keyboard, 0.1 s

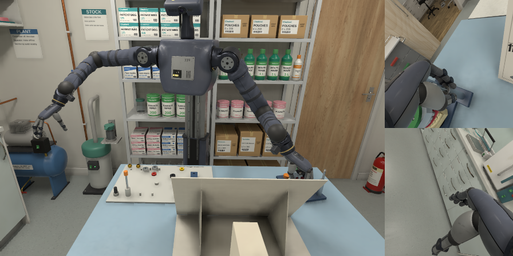R -676 430 1024, 0 100 0, -70 0 -71, 96, tips 15 -12 123, 21 106 124, 4 106 125, -13 107 122, -28 104 102. L 420 534 755, 2 100 -1, -86 3 51, 9, tips 15 -34 124, 24 -55 125, 6 -61 125, -10 -43 56, -22 -42 51. Base. Camera 615, 0 37 93, 100 -1 0

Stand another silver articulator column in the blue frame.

L> thumb 0 2 0 index 0 -1 0 middle 0 -2 0
